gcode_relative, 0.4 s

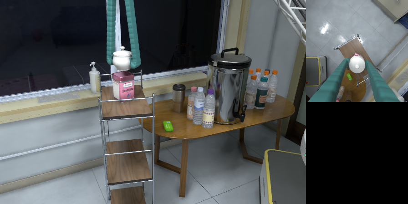R 1001 269 455, 0 -1 -100, 99 -16 0, 87. Camera 537 1238 737, 30 -87 -40, -95 -33 0

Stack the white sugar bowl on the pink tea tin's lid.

G91 G1 X1.2 Y1.0 Z-19.7 A0.0 B0.0 C0.0 S62.8
